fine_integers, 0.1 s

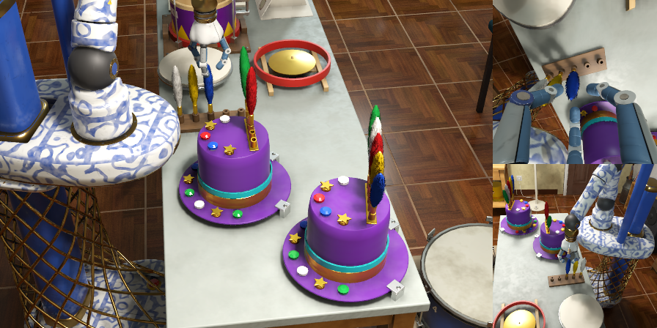R 240 336 194, 0 0 -100, 87 -49 0, 42, tips 0 -29 146, 25 14 147, -25 14 146. Base. Camera 685 -1323 1260, -16 75 -64, 98 19 -2
24025,33554,19363,-27067,-15932,53,4158,0,-2866,14633,2529,1437,14652,-2476,1434,14626,0,0,0

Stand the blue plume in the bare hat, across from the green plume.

24026,33575,16237,-27054,-15911,10,4169,0,-2874,14632,2537,1442,14647,-2406,1377,14619,0,6,3
